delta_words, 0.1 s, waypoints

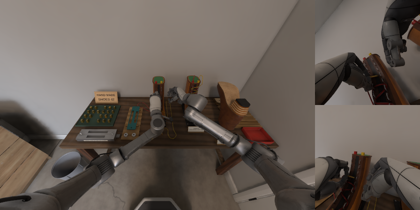R 75 451 576, -57 74 35, -5 -46 88, 6, tips 17 35 122, 18 67 124, 7 47 80, -11 44 71. L -10 450 580, -9 40 91, 8 91 -40, 0, tips 19 -45 123, 19 -58 125, 7 -47 71, -11 -45 63. Base. Head 0 42. Camera 618, 0 67 74, 100 0 0

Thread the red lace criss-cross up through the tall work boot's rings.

R left 2 down 1 away 2 tipaway 2 close 1t500500500i500500500m500500500r500500500 L right 3 down 2 away 3 ccw 1 tipright 2t501493497i501506497m500500500r500500500 B500500500 E496499
